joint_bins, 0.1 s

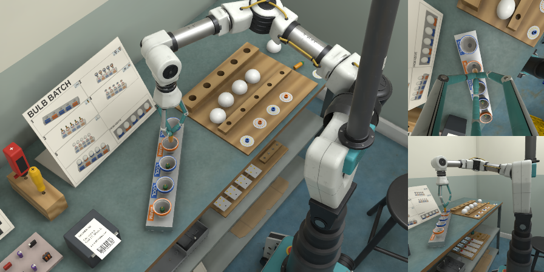R joints 106 12 -96 79 -78 89 77, 536 83 146, -1 -1 -100, -98 20 1, 2, tips 0 -6 199, 6 3 199, -9 5 200. Torso joints 296. Base. Camera -160 900 1488, 35 -50 -79, -82 -57 0

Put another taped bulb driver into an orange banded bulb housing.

128 128 128 128 128 128 128 0 128 128 128 128 128 128 128 128 128 128 128 128 128
